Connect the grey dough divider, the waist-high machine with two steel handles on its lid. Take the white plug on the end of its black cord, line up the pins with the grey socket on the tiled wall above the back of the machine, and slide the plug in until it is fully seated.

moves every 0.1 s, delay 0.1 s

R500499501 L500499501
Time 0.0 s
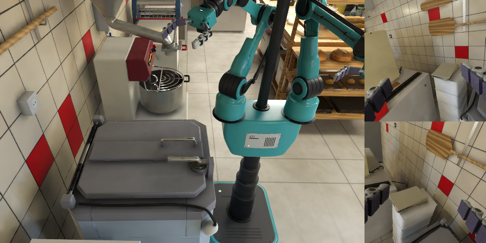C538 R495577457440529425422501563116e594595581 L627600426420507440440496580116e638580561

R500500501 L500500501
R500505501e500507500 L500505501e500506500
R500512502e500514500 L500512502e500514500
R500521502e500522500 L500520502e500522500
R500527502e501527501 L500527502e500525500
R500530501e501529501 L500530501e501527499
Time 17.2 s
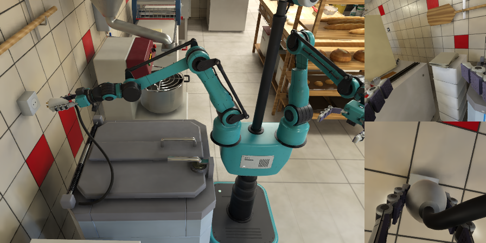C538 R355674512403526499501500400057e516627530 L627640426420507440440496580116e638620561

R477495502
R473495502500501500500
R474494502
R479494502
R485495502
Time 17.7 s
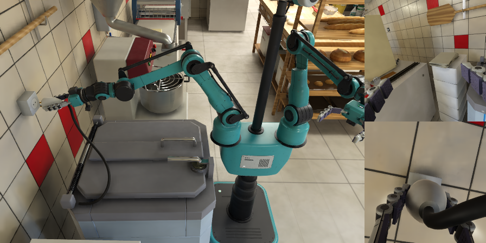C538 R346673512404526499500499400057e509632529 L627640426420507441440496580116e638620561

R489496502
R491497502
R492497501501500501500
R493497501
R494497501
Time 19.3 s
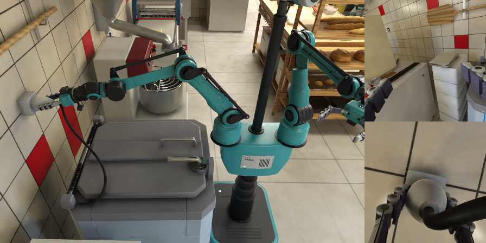C538 R338673512404526500500500400057e502637528 L627640426420507440440496580116e638620561

R489500502
R487501502
R485502503
R483502503
R481503503
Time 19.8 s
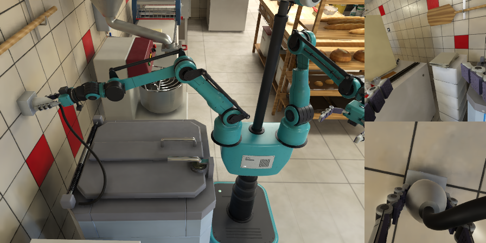C538 R337673512404526500500500400057e501638528 L628640426420507440440496580116e638620561

R480503502
R480504502
hold
hold
hold
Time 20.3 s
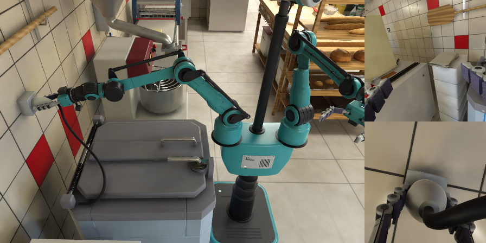C538 R336673512403526500500500400057e500639528 L629640426420507440440496580116e638620562

R488502502
R492500502
R496499502
R500498502
R502497502
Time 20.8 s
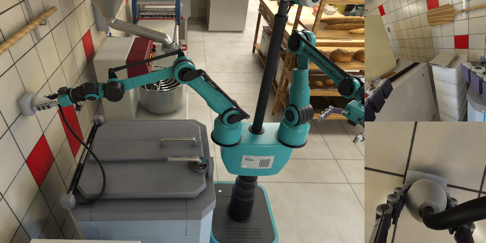C538 R336673512403526500500500400057e501638528 L627640426420507441440496580116e638620562

R503497502
hold
hold
hold
R504496502
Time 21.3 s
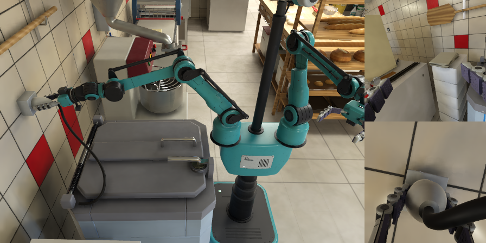C538 R336673512403526500500500400057e502637528 L627640426420507441440496580116e638620561

hold
R503496502
R503497502500500500536
R502497502
R501497502
hold
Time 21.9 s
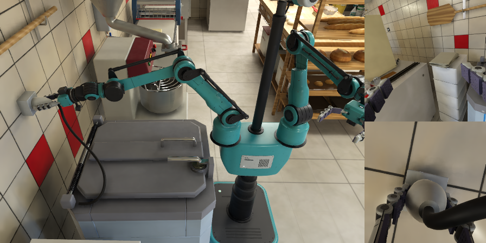C538 R336673512403526500500500400057e502637528 L627640426420507440440496580116e638620561

R504496502
R509494502
R517492501
R527488500
R539483500
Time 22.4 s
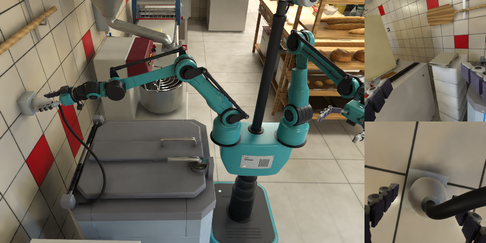C538 R340671512403526500500500400093e506634529 L627640426420507440440496580116e638620561

R551478501
R559475501
R563473501
R559475501
R551478501
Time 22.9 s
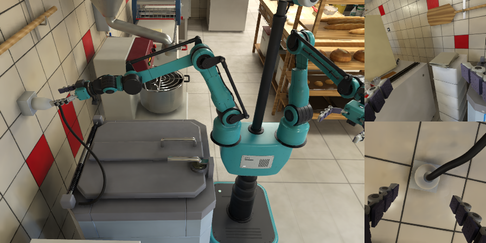C538 R362662512403525500500500400093e526622531 L627640426420507440440496580116e638620561

R541483502
R531486501
R521490501
hold
hold
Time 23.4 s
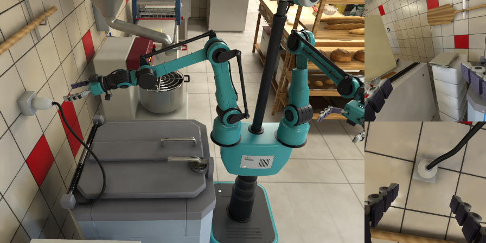C538 R375657512403526500500500400093e538618533 L627640426420507440440496580116e638620561

hold
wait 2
R502498502
R503497502
hold
R502497502
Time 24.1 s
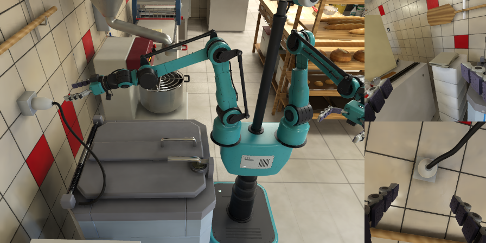C538 R375657512403526500500500400093e538618533 L627640426420507440440496580116e638620561

hold
hold
hold
hold
hold
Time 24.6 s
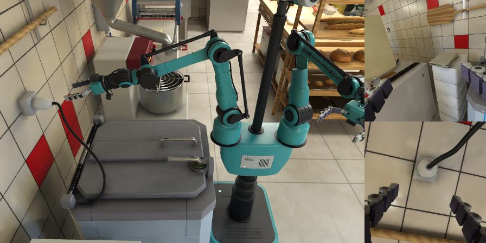C538 R375657512403526500500500400093e539618533 L627640426420507440440496580116e638620561

hold
hold
hold
hold
hold
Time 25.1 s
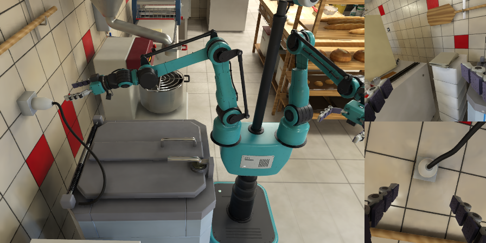C538 R375657512403526500500500400093e539618533 L627640426420507440440496580116e638620561

done
